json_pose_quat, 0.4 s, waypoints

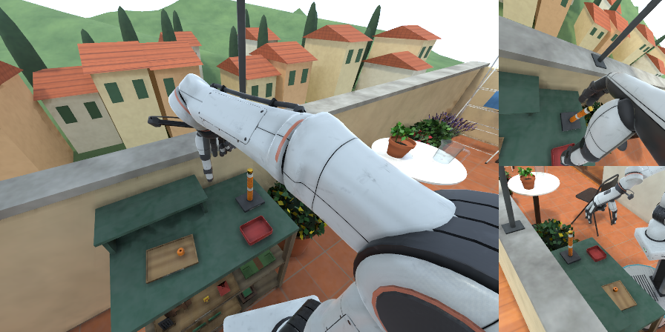R 548 157 1175, -1 1 -100, 96 -27 -1, 112, tips 21 -1 177, 34 130 178, 9 134 178, -14 57 94, -30 56 84. Base. Camera 25 140 1566, 77 -15 -62, -20 -98 0
{"arm": {"position": [0.548, 0.157, 1.175], "rotation": [0.005, -0.796, -0.605, 0.002], "gripper": 0.112, "thumb": [0.021, -0.001, 0.177], "index": [0.034, 0.130, 0.178], "middle": [0.009, 0.134, 0.178], "ring": [-0.014, 0.057, 0.094], "little": [-0.030, 0.056, 0.084]}, "base": [0.000, 0.000, 0.000]}

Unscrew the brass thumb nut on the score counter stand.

{"arm": {"position": [0.597, 0.125, 1.105], "rotation": [0.000, -0.882, -0.471, 0.003], "gripper": 0.080, "thumb": [0.021, 0.015, 0.177], "index": [0.034, 0.111, 0.178], "middle": [0.009, 0.114, 0.178]}}
